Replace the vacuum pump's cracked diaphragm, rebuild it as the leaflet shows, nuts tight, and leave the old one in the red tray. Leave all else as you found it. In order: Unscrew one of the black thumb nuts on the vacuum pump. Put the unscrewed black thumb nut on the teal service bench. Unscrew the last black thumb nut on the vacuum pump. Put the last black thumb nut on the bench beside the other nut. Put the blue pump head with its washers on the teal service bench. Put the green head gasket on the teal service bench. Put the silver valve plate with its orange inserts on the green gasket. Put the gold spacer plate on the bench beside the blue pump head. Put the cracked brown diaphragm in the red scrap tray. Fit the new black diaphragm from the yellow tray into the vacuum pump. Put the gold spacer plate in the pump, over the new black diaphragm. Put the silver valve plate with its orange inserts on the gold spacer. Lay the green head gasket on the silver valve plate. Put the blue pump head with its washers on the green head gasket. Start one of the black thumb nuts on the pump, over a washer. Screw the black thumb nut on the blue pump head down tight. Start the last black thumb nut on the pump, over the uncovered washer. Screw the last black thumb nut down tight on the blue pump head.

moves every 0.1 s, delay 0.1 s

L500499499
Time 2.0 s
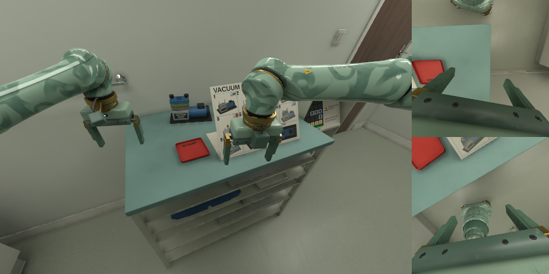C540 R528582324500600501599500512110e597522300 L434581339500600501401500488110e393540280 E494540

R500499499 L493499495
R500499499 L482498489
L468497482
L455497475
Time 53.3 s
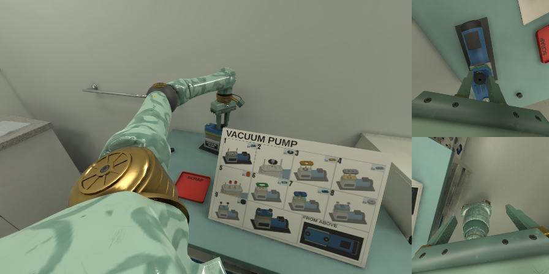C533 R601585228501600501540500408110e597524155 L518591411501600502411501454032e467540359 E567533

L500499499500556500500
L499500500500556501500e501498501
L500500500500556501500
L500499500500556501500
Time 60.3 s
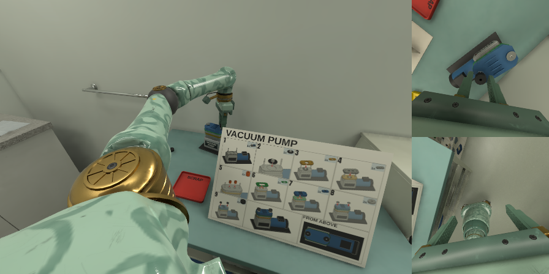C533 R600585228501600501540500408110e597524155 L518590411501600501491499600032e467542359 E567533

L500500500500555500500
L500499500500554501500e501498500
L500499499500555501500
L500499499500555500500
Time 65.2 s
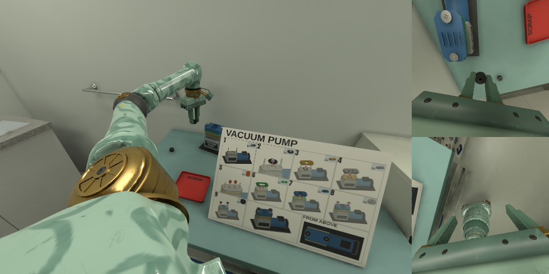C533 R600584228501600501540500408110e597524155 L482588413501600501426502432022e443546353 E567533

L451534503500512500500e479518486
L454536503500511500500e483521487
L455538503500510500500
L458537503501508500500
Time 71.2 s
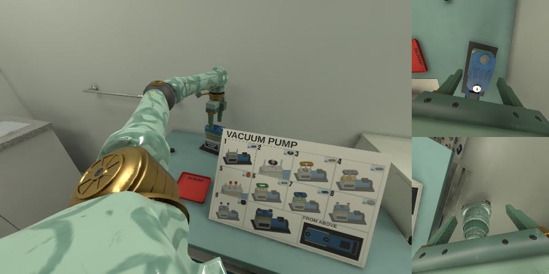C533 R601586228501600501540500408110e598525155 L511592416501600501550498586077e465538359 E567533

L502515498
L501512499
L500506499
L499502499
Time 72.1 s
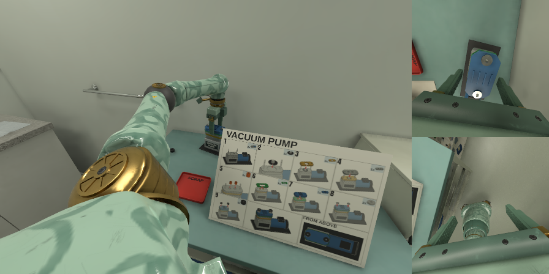C533 R601586228501600501540500408110e598525155 L511598416500600501550499587075e465540359 E567533

hold
hold
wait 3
L500492499
L500485500
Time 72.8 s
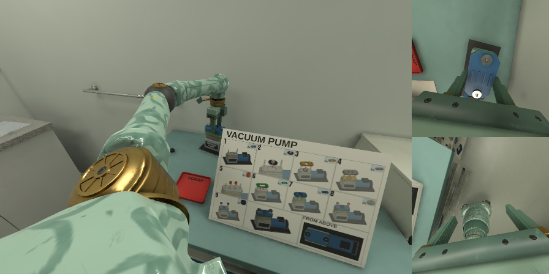C533 R601586228501600501540500408110e598525155 L511598416500600501550499587055e465540359 E567533

L499480499
L499479499
L498480500
L495483500
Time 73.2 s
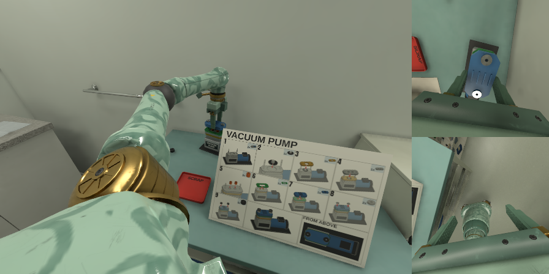C533 R601586228501600501540500408110e598525155 L511590415501600501550499587055e465538359 E567533

L489488499
L484492499
L480496500
L478498500
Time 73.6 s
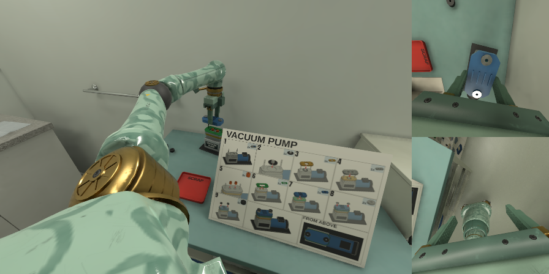C533 R601586228501600501540500408110e598525155 L507585415501600501550499587055e462538358 E567533

L477499500
L476499500
L475498500
L475499500
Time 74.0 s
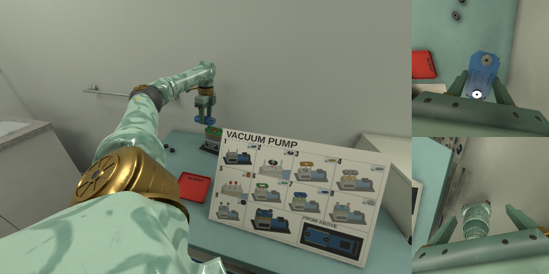C533 R601586228501600501540500408110e598525155 L496585415501600501550499587055e453542356 E567533

L476501499e485512496
L477503499e486513496
L478506500e487512494
L478508500
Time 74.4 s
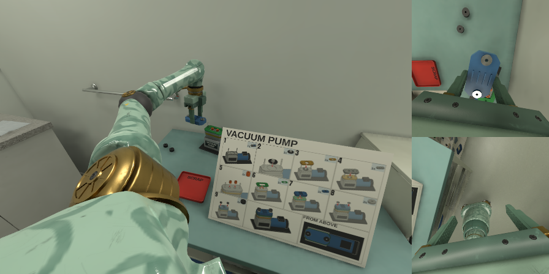C533 R600585228501600501540500408110e597525155 L486585415501600501550499587055e447544355 E567533

L480512499
L482515499
L486518500
L489519500
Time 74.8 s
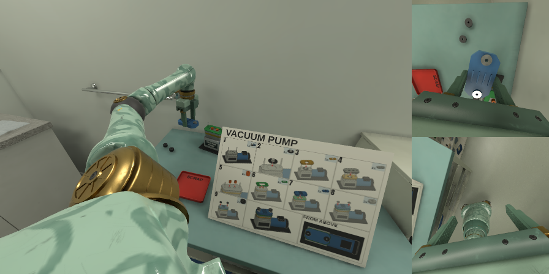C533 R600584228501600501540500408110e597524155 L478590415501600501550499587055e442548352 E567533

L492520499
L493522499e496512496
L495522500e498513497
L497521500
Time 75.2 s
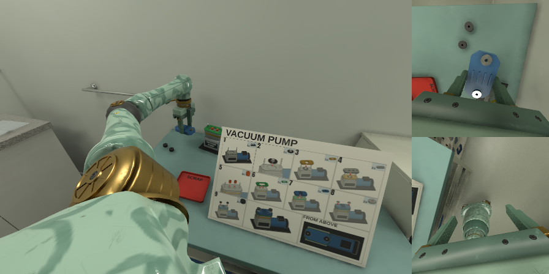C533 R600584228501600501540500408110e597524155 L474600415500600501550499587055e439551351 E567533

L497522499500499500500
L495522499
L496522499
L497521499
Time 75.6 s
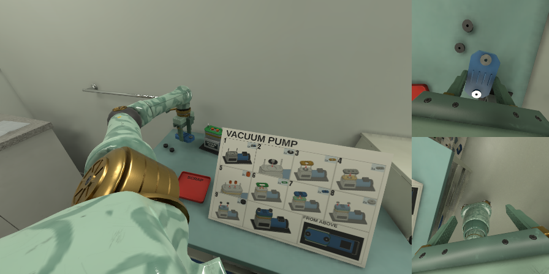C533 R600585228501600501540500408110e597525155 L472611415500600501549499587055e439554350 E567533

L498519500
L499516500e502495502
L499513499e501494501
L499509499e501496501
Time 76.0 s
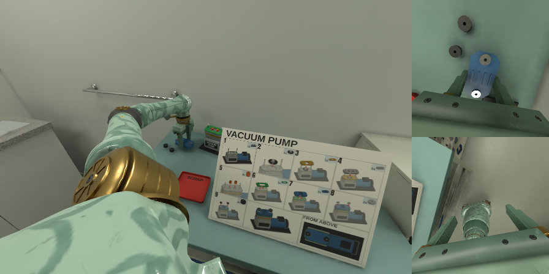C533 R600585228501600501540500408110e597525155 L471621415500600501549499587055e439553351 E567533

L500507500e503497502
L500507500e502498500
Le501498500
hold
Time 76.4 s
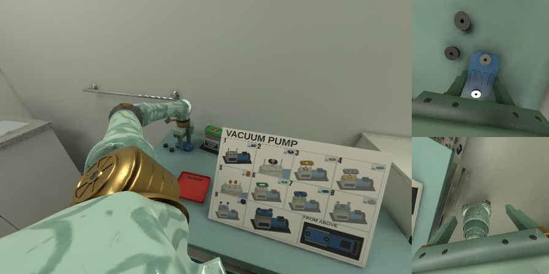C533 R600585228501600501540500408110e597525155 L472625415500600501549499587055e440552351 E567533

hold
hold
L500499500
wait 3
L500500499500500500522
hold
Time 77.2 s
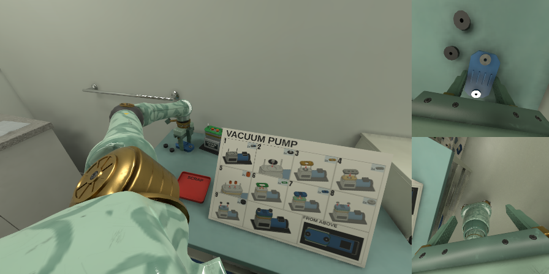C533 R601585228501600501540500408110e598525155 L472625415500600501549499587055e441552351 E567533

hold
hold
L499495500
L500484500
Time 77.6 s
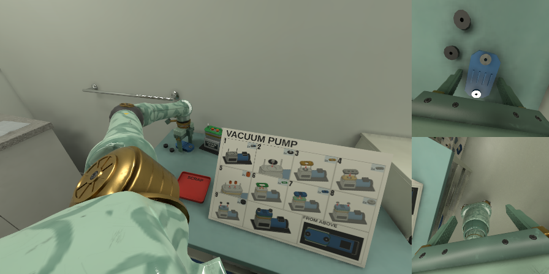C533 R601585228501600501540500408110e598525155 L472625415500600501549499587077e441552351 E567533

L503471500
L509458500
L515449500
L520445500500500500500
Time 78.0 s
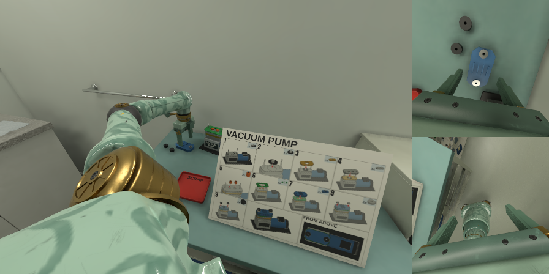C533 R601585228501600501540500408110e598525155 L475610415501600501549499587077e440551351 E567533

L527447499
L537456499500501500500
L546468500
L553483500
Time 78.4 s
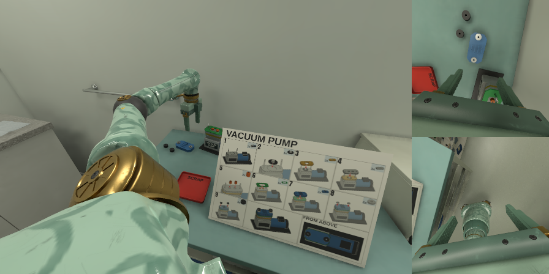C533 R601585228501600501540500408110e598525155 L488590415501600502550498587077e450544356 E567533

L552496500
L543507500
L528514499
L514518499
